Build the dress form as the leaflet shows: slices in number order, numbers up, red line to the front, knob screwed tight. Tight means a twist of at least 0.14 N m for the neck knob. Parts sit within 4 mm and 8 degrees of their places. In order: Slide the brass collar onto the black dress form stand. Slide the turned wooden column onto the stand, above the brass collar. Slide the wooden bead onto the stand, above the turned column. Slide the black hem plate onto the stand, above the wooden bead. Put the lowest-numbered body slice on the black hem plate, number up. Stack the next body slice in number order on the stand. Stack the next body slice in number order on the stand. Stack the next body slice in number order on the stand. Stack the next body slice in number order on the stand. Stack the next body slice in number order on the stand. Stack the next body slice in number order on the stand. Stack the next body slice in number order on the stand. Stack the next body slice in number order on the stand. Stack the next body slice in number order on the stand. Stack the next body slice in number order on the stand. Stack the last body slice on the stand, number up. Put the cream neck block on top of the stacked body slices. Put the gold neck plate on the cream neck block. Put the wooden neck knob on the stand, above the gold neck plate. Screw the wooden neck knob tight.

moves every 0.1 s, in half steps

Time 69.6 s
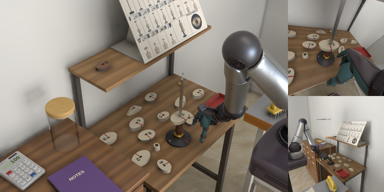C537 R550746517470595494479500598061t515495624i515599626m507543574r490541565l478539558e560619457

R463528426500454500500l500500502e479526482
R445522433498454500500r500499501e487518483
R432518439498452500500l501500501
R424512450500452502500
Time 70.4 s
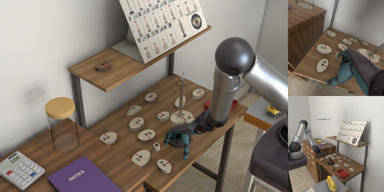C537 R524752498479595478430500571061t515495624i515599626m507543574r490540566l479539559e556623456

R422506492500454500500e488510543
R427508501500454502500e484514552
R430508508500454502500e485516560
R430508514500454502500e484520564
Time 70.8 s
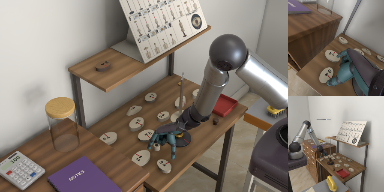C537 R511753499485595473412500548061t515495624i515599626m507543574r490540566l479539559e553625465

R432508516500454500500e483524562
R440508518500458500500e482528552
R448508515500464500500
R461506513500472502500
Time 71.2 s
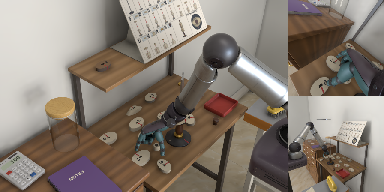C537 R500755501493595470403500525061t515495624i515599626m507543574r490540566l479539559e551629474

R472504509500478502500
R485502505
hold
R500498500
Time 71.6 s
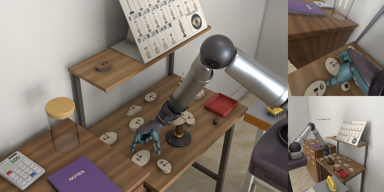C537 R497756502494595470402500518061t515495624i515599626m507543574r490540566l479539559e549632477

R502498500500500500500
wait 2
R491506503t500505500i500496500
R481516503
R479526504t500505500i500496500
